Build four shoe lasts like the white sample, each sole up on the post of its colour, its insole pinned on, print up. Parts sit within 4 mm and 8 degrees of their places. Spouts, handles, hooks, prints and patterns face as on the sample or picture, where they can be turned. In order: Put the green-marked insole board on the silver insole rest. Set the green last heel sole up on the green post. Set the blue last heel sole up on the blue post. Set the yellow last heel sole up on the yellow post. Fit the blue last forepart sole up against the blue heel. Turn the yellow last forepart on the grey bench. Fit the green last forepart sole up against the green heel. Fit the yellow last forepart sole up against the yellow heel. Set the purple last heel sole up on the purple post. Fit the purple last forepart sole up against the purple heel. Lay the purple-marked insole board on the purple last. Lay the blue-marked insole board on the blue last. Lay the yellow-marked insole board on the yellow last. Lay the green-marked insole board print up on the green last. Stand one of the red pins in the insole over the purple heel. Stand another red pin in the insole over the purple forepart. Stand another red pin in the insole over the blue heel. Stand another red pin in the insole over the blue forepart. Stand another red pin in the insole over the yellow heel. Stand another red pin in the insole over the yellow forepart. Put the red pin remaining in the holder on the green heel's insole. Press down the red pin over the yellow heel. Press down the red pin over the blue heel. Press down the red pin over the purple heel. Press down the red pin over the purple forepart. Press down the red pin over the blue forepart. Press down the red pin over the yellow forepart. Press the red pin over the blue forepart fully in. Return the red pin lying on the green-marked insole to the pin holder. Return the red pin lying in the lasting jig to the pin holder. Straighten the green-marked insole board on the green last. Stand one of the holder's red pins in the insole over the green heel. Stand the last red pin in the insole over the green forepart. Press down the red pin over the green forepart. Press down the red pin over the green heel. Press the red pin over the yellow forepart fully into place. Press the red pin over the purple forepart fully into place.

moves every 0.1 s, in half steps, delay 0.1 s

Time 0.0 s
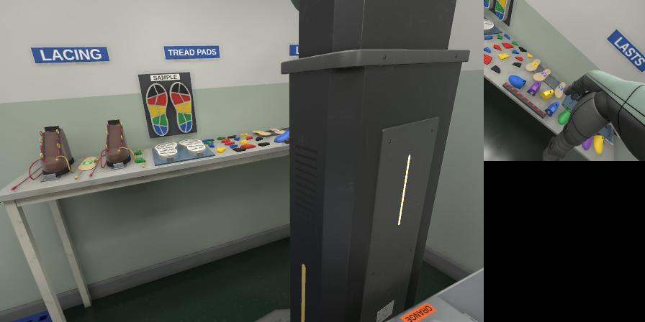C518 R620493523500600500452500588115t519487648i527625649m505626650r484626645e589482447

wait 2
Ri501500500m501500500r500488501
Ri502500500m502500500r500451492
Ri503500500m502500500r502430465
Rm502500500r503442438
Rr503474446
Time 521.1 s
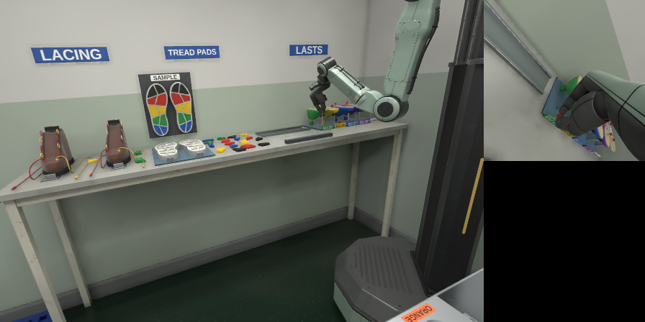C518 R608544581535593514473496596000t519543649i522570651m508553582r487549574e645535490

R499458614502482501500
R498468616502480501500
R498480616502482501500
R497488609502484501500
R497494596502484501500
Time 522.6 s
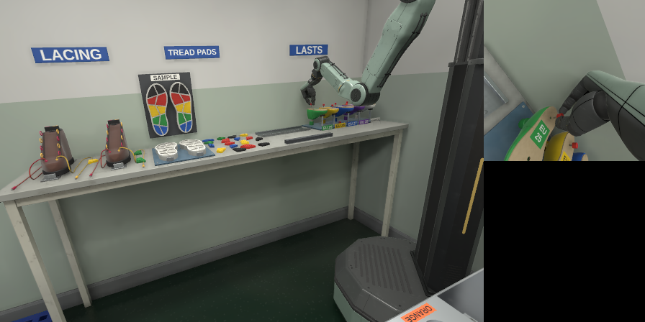C518 R608537633529593524448495585000t519543649i522570651m508553582r487549574e637523524

R502508496506500505500
R501506498
R500508500
R500506500
R500504500
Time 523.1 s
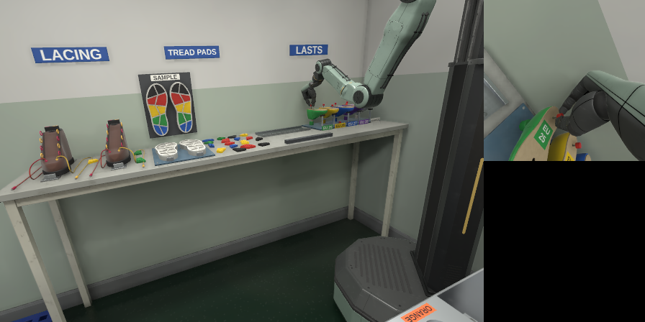C518 R608540633527593527448490585000t519543649i522570651m508553582r487549574e638525521

hold
hold
R500502500
R500504500
R500506500
R500506500
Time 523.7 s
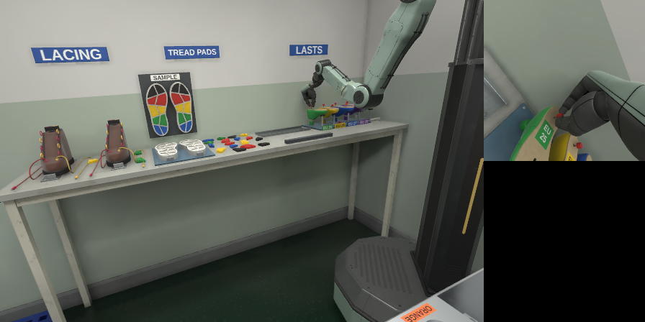C518 R608540633527592527448490585000t519543649i522570651m508553582r487549574e638525521

R500506500
R500506500500500500500
hold
hold
R500500500t502504499i501496499
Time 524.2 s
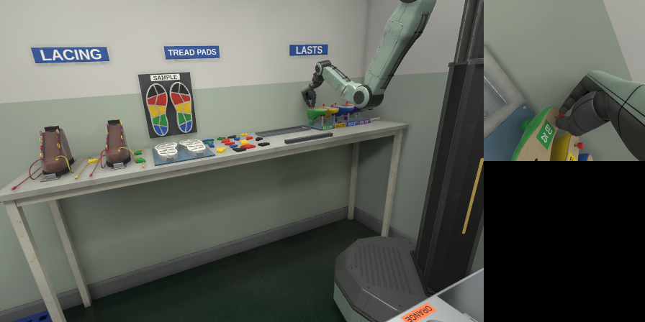C518 R608541633527592527448490585000t519543649i522569651m508553582r487549574e639525520

Rt500501500i500499500
Rt500499500i500501500
R500500500
Rt500499500i500501500
Rt500499500i500501500
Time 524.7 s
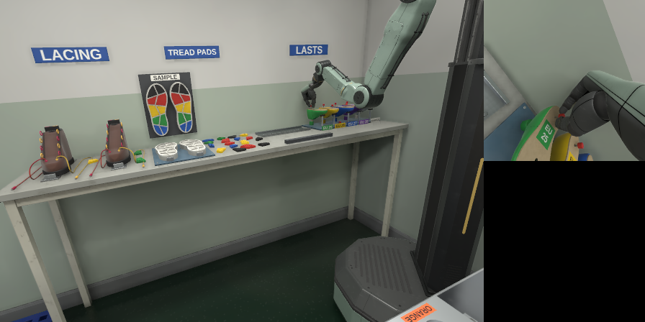C518 R608541633527592527448490585001t519542649i522571651m508553582r487549574e639525520

Rt500497500i499503500
Rt500494499i499506499m500500502r500500502
Rt500496499i499505499m500500503r500499504
Rr500499504
Rt501499500i500501500m500500503r500500503
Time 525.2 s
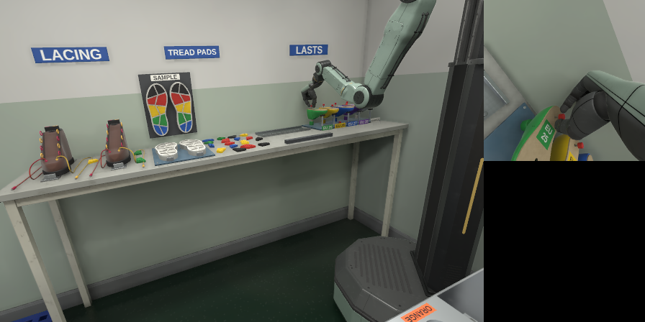C518 R608541633527592527448490585007t519538649i521575650m508553584r487549575e639525520

R500490500m500500503r500500502
R500478500
R500472500i500499500m500500502
R500472500m500500502
R498480499
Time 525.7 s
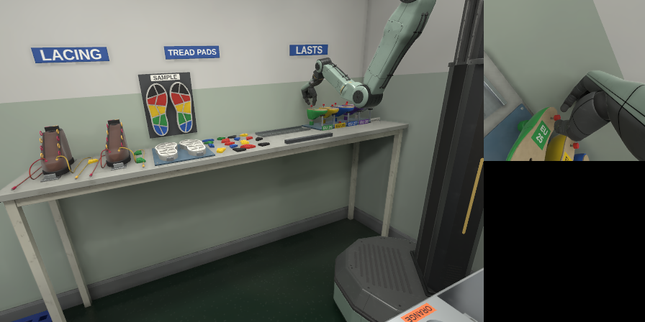C518 R608537633527592527448490585009t520536648i521576650m508553588r487548579e638524522

hold
hold
hold
Rt509504501i500505501m500500502r500500501
Rt539521494i498539499m499502523r500498512
Rt557542478i502569487m497543557r497517547
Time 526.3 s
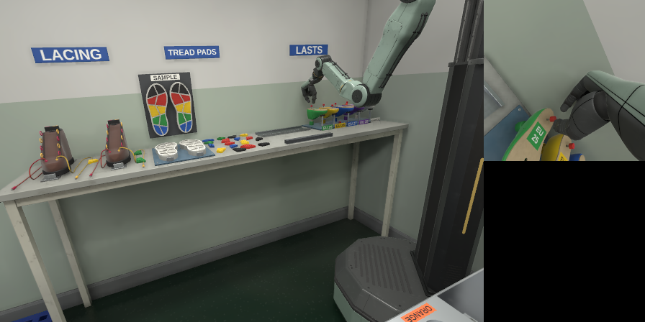C518 R608535633527592527448490585009t526538649i521579651m508552592r487548580e638524523

Rt549559459i512579470m495607545r493572561
Rt516564449i511558470m497625502r491621523
Rt489549461i508550472m501590473
R475488530t492523479i505535479
Rt493506496i502519489m500543474
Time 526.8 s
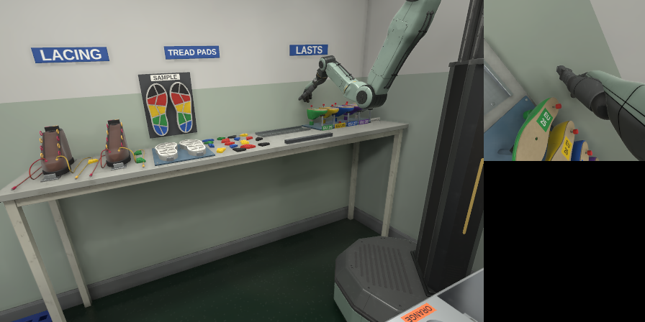C518 R612537627528593524450492587003t580615595i525639640m506635654r480635643e639526520

R491512513498500499500t499488509i497497504m499507496r499513493 B500500500
R493514514t489471516i496459514m499453492r501461500
Rt476456514i498420511m502413457r506413472
Rt462448499i500429504m503423438r507415444
R504498497t469462492i502462497r507457445
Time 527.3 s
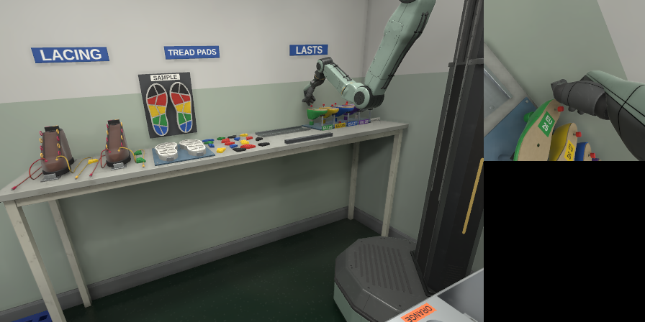C518 R611539629529593523452494588000t555586607i521584654m506566626r482570628e639526519

Rt481476494i501489498
R501498498t493493496i500496499r500498492
Rt498498499i500498499m500500499r500500494
Rt497498498i500495499
Ri501495499r500501497
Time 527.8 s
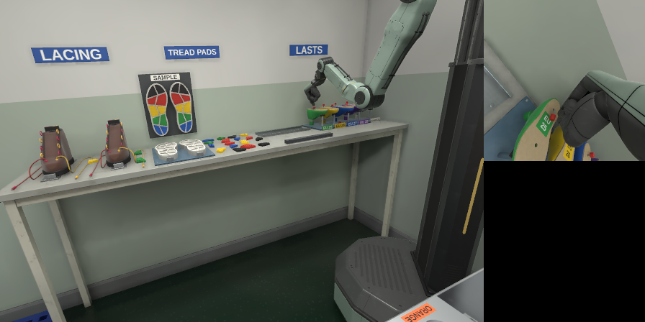C518 R611539629529593523451494587000t530555598i522562650m508552590r487548582e639526519

Rt498498498i501495499
R506498501500500504500i500498500
R516500504498502508500
R535500507497504519500
R556500509496504529500
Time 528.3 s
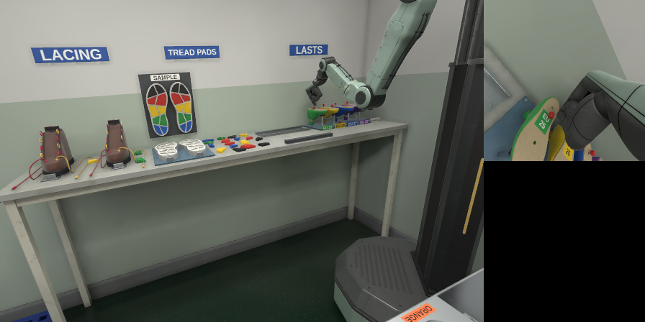C518 R614539629524595522452492588000t527553596i523557649m508552590r487549580e641526520

R576498510496506538500
R589500515495508545500
R583502514494506542500
R566502512496504534500
R541504508497504523500
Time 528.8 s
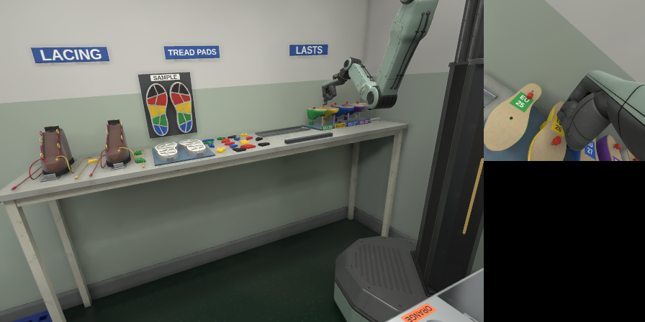C518 R631539632493598517462481590000t527553597i523557649m508552590r487549580e653527520

R519510503
R504510500499502502500
hold
R500500500500500500500
hold
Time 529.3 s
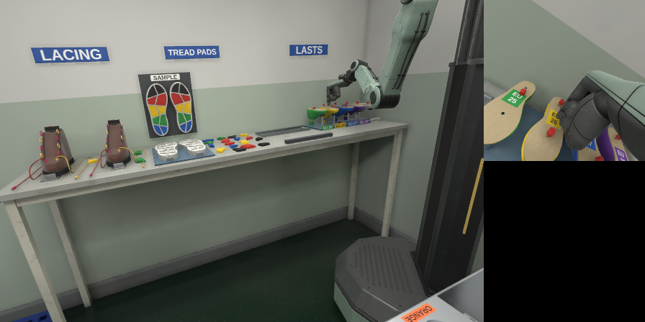C518 R637541633482597516466479592000t527553597i523557649m508552590r487549580e657527519

hold
R498502504
R497502510
R497500514
R496500516
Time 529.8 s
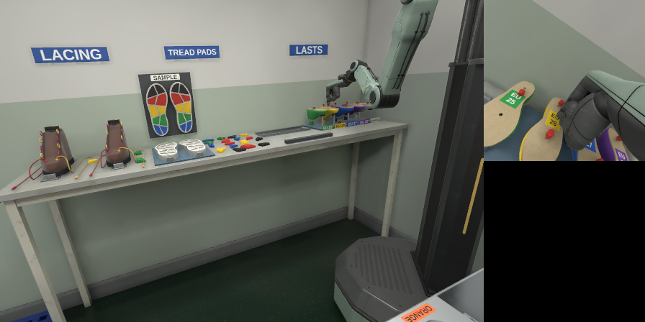C518 R636541634482597516466479591000t527553597i523557649m508552590r487549580e657526520

R496504516
R494504515
R495506509
R498512504
R500520500
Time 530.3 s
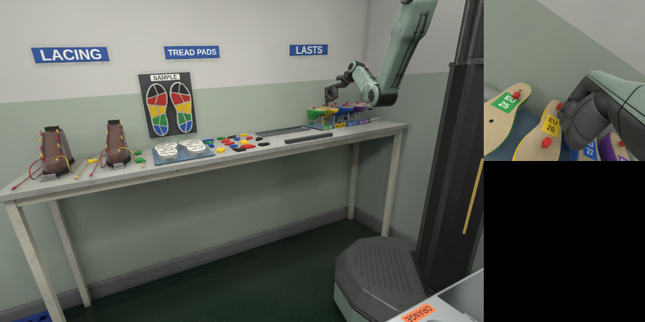C518 R635542638482597516466479591000t527553597i523557649m508552590r487549580e657525523

R499526497
R500530496
R500542496
R499554497i500501500
R497562496
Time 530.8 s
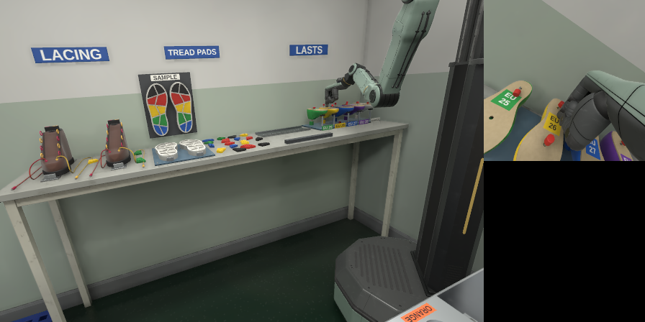C518 R636544638481596519466476591000t527552597i523557649m508552590r487549580e657525522

R497564496i500503501
R497564496
Ri499503501
Ri499503501
Ri499504501
R497554496
R497540496
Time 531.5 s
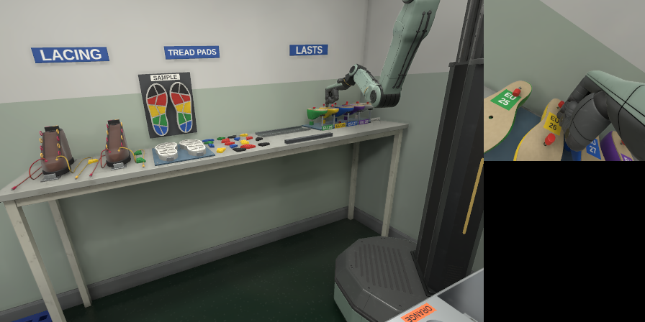C518 R636544638480596520466474591000t527552597i523556648m508552590r487549580e657526521

R496512498i499504501
R496478498i499505501
R496458498
R498452499i499502501
R501470498i500501501
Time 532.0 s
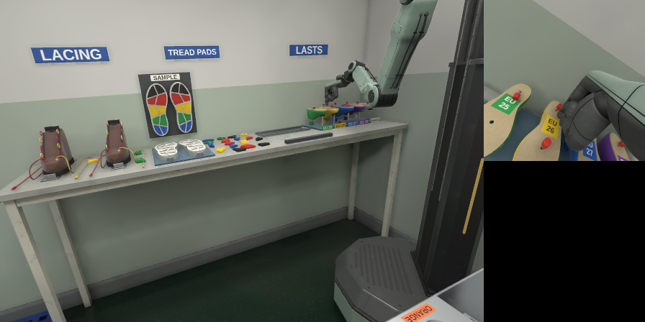C518 R635540638482597516466478591000t527552597i523558649m508552590r487549580e657525523

Ri500499500
hold
hold
R500506500
R501514498
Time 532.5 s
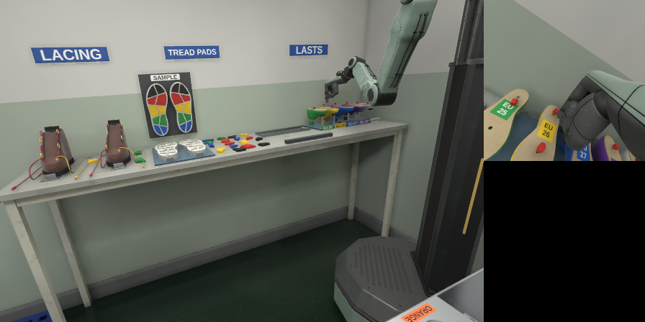C518 R635536638482597516466479591000t527553596i523557649m508552590r487549580e657524525

R501518498
R500518500
R500512500
hold
hold
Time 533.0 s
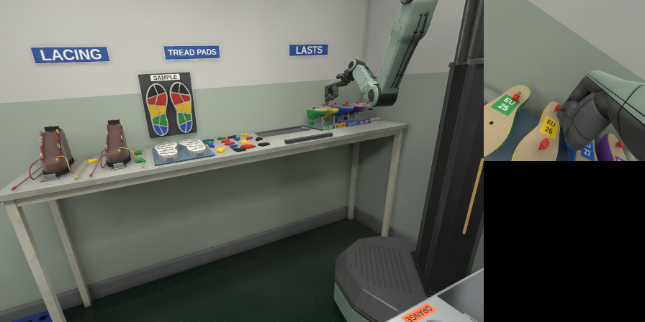C518 R635540638482597516465479591000t527553596i523557649m508552590r487549580e657525524

R499506502
R499512502
R499516502
R500518500
R501522498
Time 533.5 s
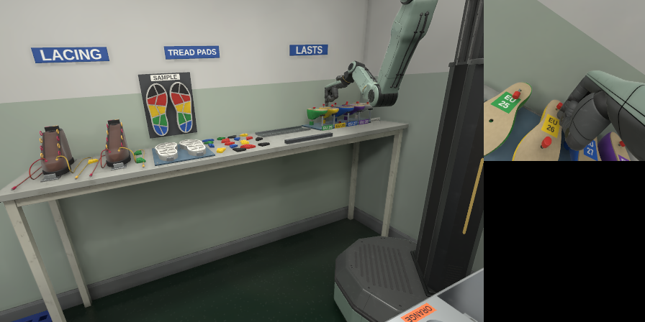C518 R635542638482597516466479592000t527553596i523557649m508552590r487549580e657525523

R499526497
R499534497
R499546497
R497556496
R498564495
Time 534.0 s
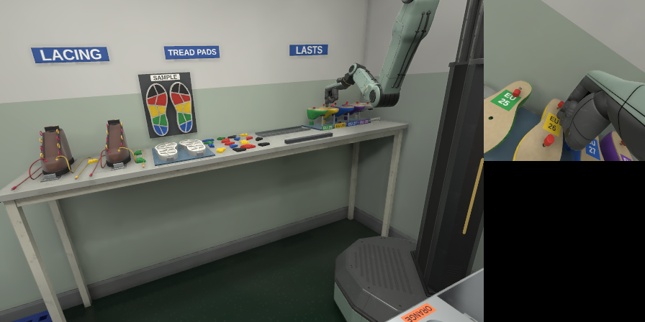C518 R636544638481596519466476591000t527553596i523556648m508552590r487549580e657525522

R498566495
Ri500502501
hold
Ri500502501
R495562497i499503501
R495550497
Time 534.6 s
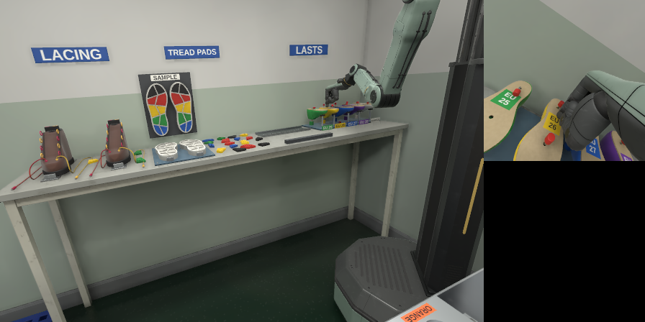C518 R636544638480596520466474591000t527552597i524556649m508552590r487549580e657526521

R495534497
R496502500
R496470500
R497454501
R501456498i500499500
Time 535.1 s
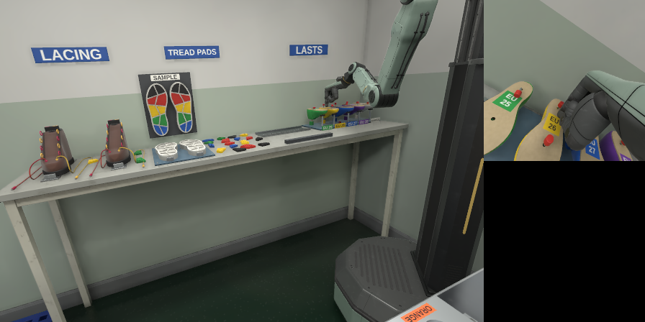C518 R635543637481597516466478591000t527553597i523559649m508552590r487549580e657526523

R502476496
Ri500499500
hold
Ri500499500
R500502500
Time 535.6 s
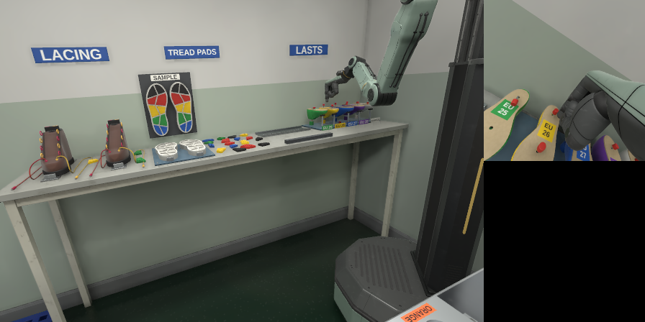C518 R635536637482597516466479591000t527553596i523558649m508552590r487549580e657524525

R501508498
R503514499
R502518501
R500518500
hold
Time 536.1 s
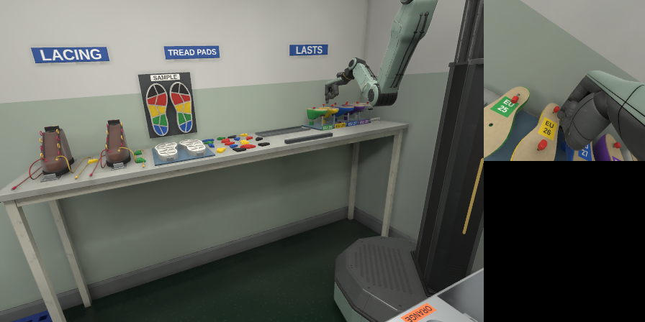C518 R636538637482597516465479591000t527553596i523558649m508552590r487549580e657524524

R501504498
hold
hold
R499506502
R499512502
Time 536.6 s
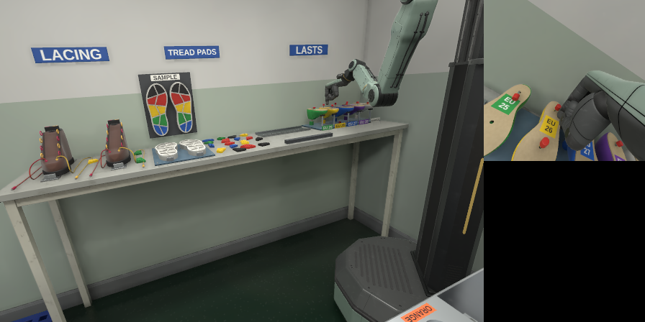C518 R636540637482597516466479591000t527553596i523558649m508552590r487549580e657525523

R498516499
R498518499
R498522499
R501526498
R500534496i500499500
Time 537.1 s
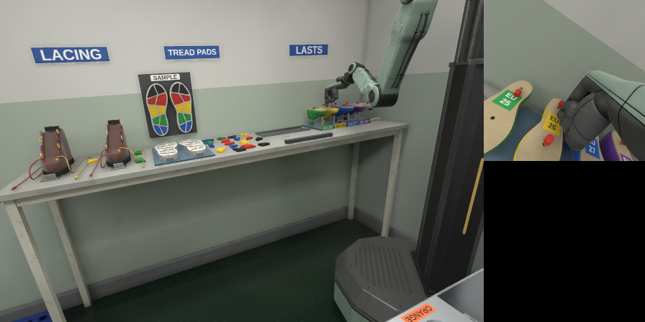C518 R635544638482597516466478591000t527553596i523557649m508552590r487549580e657525522

R500546496i500499500
R497558496i500501500
R497564496
R498566495
Ri500502501
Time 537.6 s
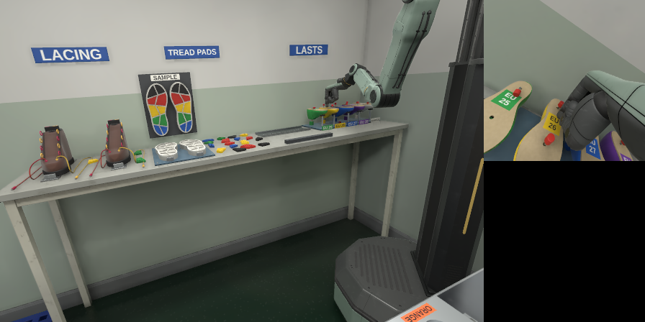C518 R636544638480596520466474591000t527553596i523557648m508552590r487549580e657526521

Ri499503501
Ri499502501
Ri499502500
R496552498i500502501
R496536498
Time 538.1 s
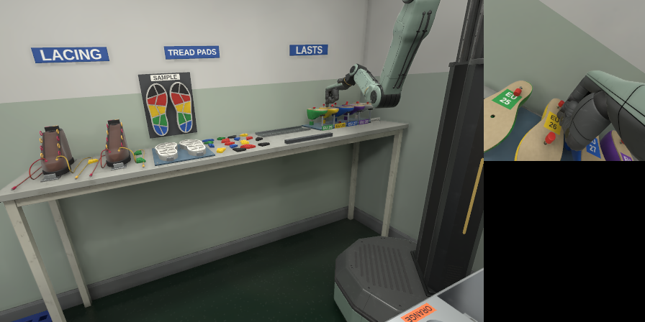C518 R636544637480596520466474590000t527552597i523557649m508552590r487549580e657526521

R496504498i499502501
R496472498i500499500
R497456501i500499500
R501456498i500499500
R502476496i500499500
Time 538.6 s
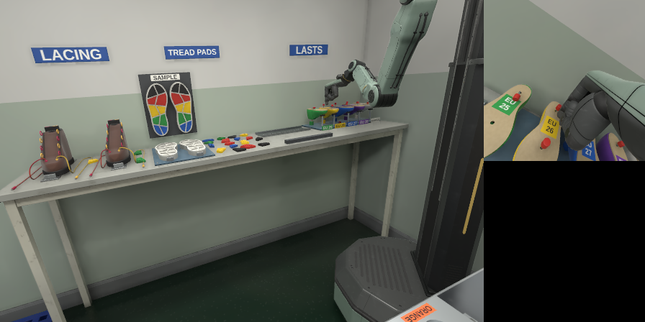C518 R635540637482597516466478591000t527553596i523559649m508552590r487549580e657525523

R500494500
hold
hold
R495498504502500501500
R490494511504500502500
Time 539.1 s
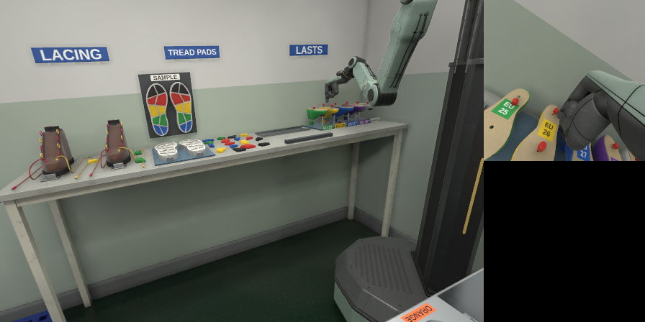C518 R635536637482597516466479591000t527553597i523557649m508552590r487549580e657524525

R484492521506498501500
R480494526508498502500
R486500518
R495510506
R500508500502500501500
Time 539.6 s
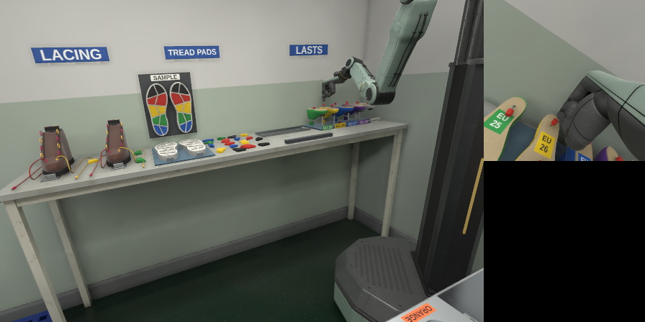C518 R632535642481596520465474590000t527553597i523557649m508552590r487549580e656523527

hold
hold
hold
R500506500
R501512498501500498500
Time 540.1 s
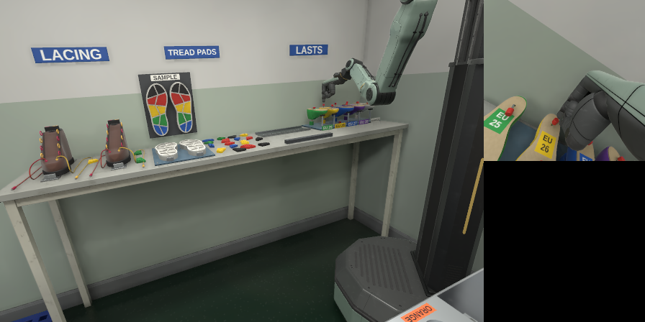C518 R631536642480596520465474590000t527553597i523557649m508552590r487549580e656523526

R501516498
R501518498
R500522500
R499530497
R499536497
